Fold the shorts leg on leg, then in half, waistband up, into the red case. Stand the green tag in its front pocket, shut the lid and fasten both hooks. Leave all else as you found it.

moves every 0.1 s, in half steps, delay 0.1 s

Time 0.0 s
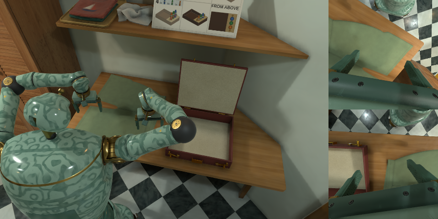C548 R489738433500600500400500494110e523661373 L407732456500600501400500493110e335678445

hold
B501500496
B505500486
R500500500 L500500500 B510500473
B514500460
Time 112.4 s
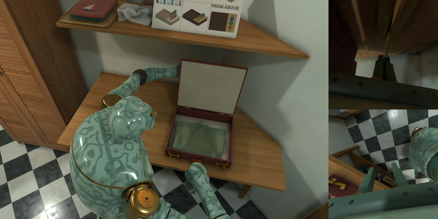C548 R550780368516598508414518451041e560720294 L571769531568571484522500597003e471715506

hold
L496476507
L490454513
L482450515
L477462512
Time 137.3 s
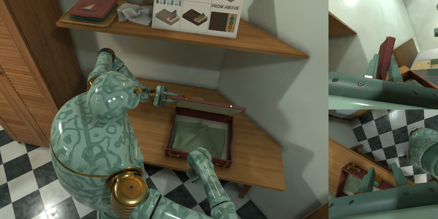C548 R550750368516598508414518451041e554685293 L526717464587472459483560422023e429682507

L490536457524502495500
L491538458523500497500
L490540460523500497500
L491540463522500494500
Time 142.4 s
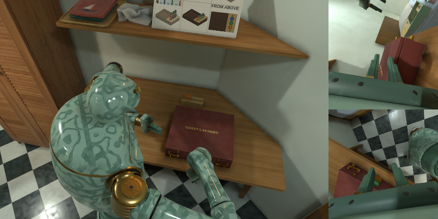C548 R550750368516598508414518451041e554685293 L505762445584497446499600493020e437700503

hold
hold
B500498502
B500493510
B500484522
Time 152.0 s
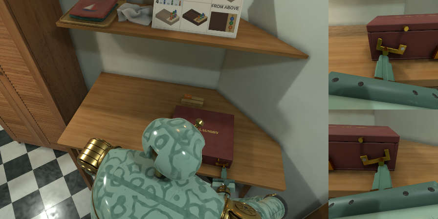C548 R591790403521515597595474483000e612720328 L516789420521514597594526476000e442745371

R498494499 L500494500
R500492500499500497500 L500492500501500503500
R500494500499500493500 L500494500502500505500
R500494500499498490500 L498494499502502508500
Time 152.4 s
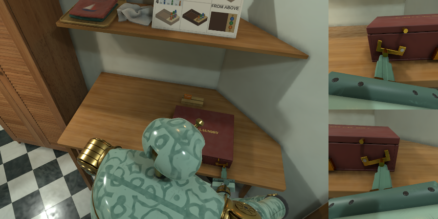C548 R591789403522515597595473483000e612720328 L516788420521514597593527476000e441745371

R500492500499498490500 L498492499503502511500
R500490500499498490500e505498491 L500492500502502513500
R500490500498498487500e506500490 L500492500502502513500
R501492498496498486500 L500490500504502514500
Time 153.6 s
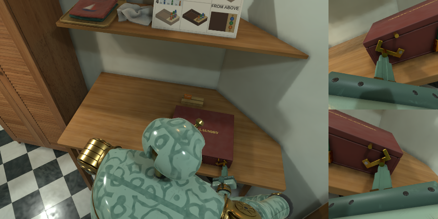C548 R591784403522514596582444490000e615717328 L517783420521514597579556474000e439744374

R496490500495496484500e506500490 L503488499504502518500
R496492500496498482500 L505490498505502516500
R495490502498498483500 L505490498505504516500
R495490502498496483500 L505490498504504518500
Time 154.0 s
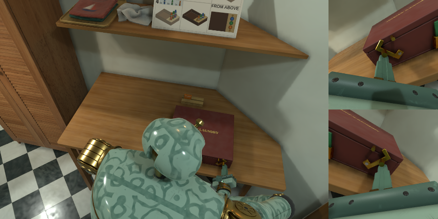C548 R590781403522514597573432493000e616716327 L518780420521514597569568475000e440744376

R493490501495496484500 L505492498504502518500
R493490501495498484500 L505492498505502516500
R495492502495498484500 L505492498505502516500
R493492501497498485500 L505492498503502515500
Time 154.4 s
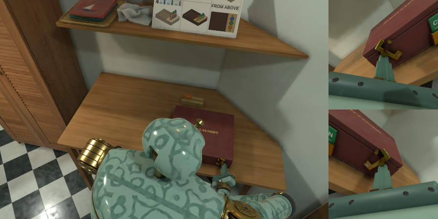C548 R589780403522515597564423497000e617715328 L519779420521514597559577476000e441744376

R493492501497498485500 L505494498503502515500
R493494501497498485500e500502496 L505494498504502514500
R495494502499498486500 L505494498504504514500
R493496501498498487500 L506494497502504513500
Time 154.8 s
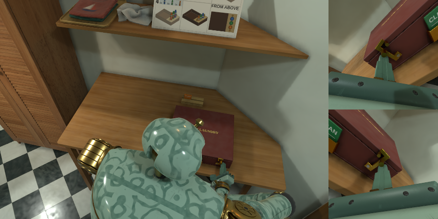C548 R587778403522514596556417500000e617715328 L520778420521514597551583477000e441743377

R492494502498498487500 L505494498502502513500
R495494502497498489500 L505496498503500511500
R495494502497498489500 L505496498503502511500
R493494501499498490500 L503496499501502510500
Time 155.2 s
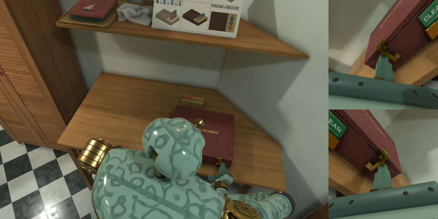C548 R587778404522515596548412502000e616715329 L521777419521514597543588478000e442743378

R490494501499498493500 L503496499502502508500
R490496501500498496500
L505496498
hold
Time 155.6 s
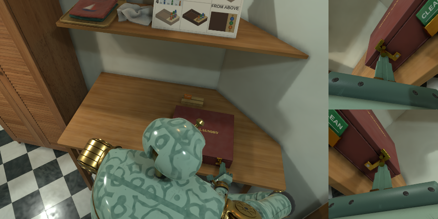C548 R587778404523515596543410503000e616714329 L521777419521514597538590479000e443743378

R490496501
L504496497
R495498502 L500498500
R497500501 L497500501
R501500498 L493502501
R504502497 L491504500
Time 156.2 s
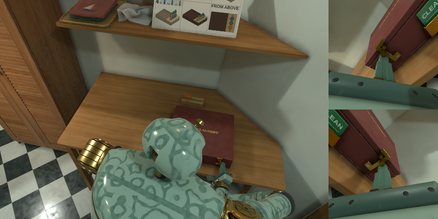C548 R587778404522514596543410503000e616714329 L521777419521514597538590479000e443743378

R502504488 L490502490
R500502475 L489502478
R497500464 L489500466e493504487
R497500461500500500520 L489500462500500500520e494504485
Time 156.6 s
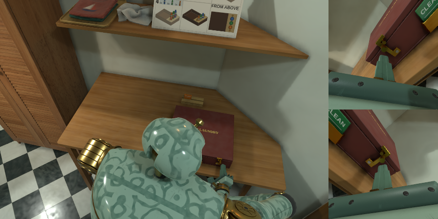C548 R587778400522514597544410503000e617715328 L519778416521514597538590478000e441743377

R496498466 L489498466
R496496470500500500534 L490494469500500500531
R496492470 L491490472
R497486473502500501520 L491488474500500500519
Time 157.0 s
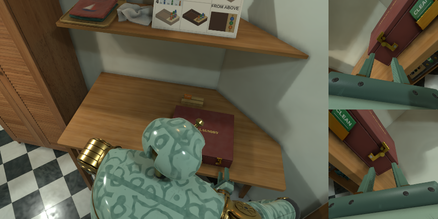C548 R586778393522515596544410504040e619715323 L516777409522515597538590478040e439744374

R496482475e512498475 L492484477
R496480475500500500520e511498467 L493480475500498500520
R497476477e512494470 L492476477
R497474480 L493476480
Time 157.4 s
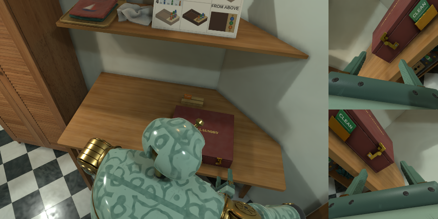C548 R585774387522515596544410504080e621714318 L515773404521515597538590478079e437745371

R498486487 L495486488
L499494497
hold
hold
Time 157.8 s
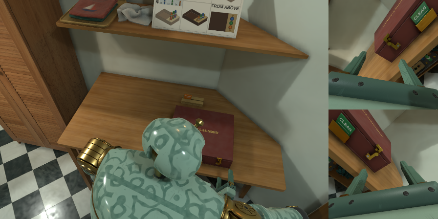C548 R585771385522515596544410504080e623713315 L514771402521515597538590478079e435745370

hold
hold
hold
hold
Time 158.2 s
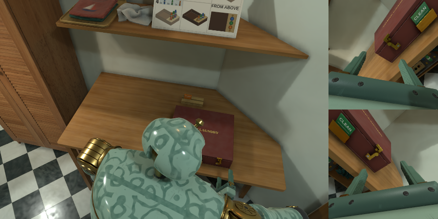C548 R585771385522515596544410504080e623713315 L514771402521515597538590478079e436745370

hold
hold
hold
hold
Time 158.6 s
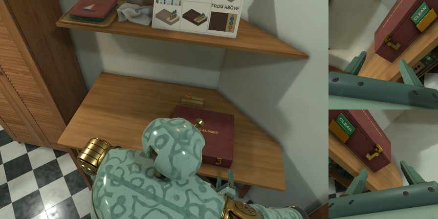C548 R585771385522515596544410504080e623713315 L514771402521515597538590478079e436745370

done
